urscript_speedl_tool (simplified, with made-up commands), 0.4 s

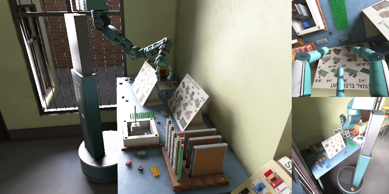R 113 504 1314, 4 99 -14, 59 9 81, 74, tips 0 -45 153, 39 23 153, -39 22 153. Base. Camera 1565, 0 44 90, 100 1 0

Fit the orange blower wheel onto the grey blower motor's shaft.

speedl(in_tool([0.000, 0.000, 0.000, 0.00, 0.00, 0.00]), a=5)
rq_move(128)
set_thumb([0.000, 0.000, 0.000])
set_index([0.000, 0.000, 0.000])
set_middle([0.000, 0.000, 0.000])
set_base([0.209, 0.000, 0.000])
